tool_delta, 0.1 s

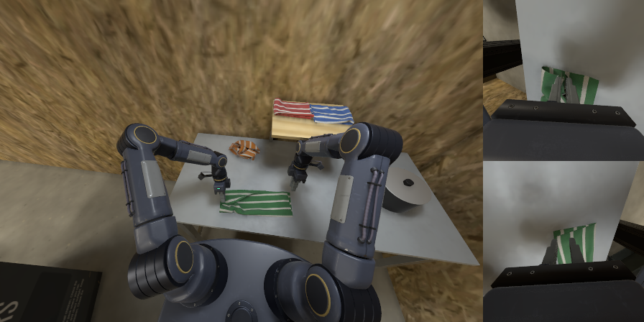R 257 718 395, -8 95 -31, -5 -31 -95, 23. L -93 765 351, 7 91 -42, 4 42 91, 9. Base. Head 8 52. Camera 791, 0 79 61, 100 0 0

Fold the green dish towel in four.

R500500500500500500500 L500503497500500500513 B500500500 E499500
